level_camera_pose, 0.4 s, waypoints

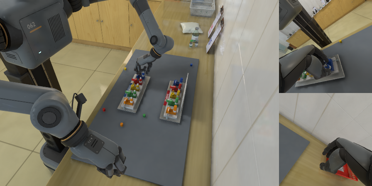R -83 504 247, 1 100 0, 93 -1 -37, 28, tips 17 24 123, 25 68 125, 6 69 124, -13 40 67. L 24 675 886, 0 100 0, 100 0 -1, 23, tips 17 -28 124, 25 -67 125, 6 -67 125, -13 -40 64. Base. Camera 755, 0 69 72, 100 0 0
R479626312501600500593499463028t500500500i500500500m500500500r500500500 L506669471500600500600500499023t500500500i500500500m500500500r500500500 B500500500

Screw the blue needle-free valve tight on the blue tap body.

L506669472500600500568500573023i500502500r500500503
